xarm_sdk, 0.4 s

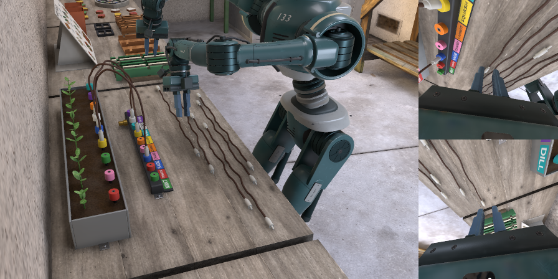R 450 -332 215, 4 -32 -95, 99 -12 8, 19. L 415 -19 106, 6 37 -93, -94 -29 -17, 19. Base. Camera 729 1196 744, -27 -82 -51, -95 31 0
right.set_servo_cartesian([449.7, -331.5, 214.9, 175.0, 17.9, 81.3])
right.set_gripper_position(144)
left.set_servo_cartesian([415.1, -18.7, 106.3, -169.4, 19.5, -69.2])
left.set_gripper_position(148)
base.move(0.0, 0.0, 0.0)

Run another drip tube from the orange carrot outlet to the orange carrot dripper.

right.set_servo_cartesian([421.2, -401.3, 149.5, 177.1, 33.8, 85.9])
left.set_servo_cartesian([404.3, 16.4, 84.0, -173.7, 34.8, -78.9])
base.move(0.2, -0.1, 0.0)
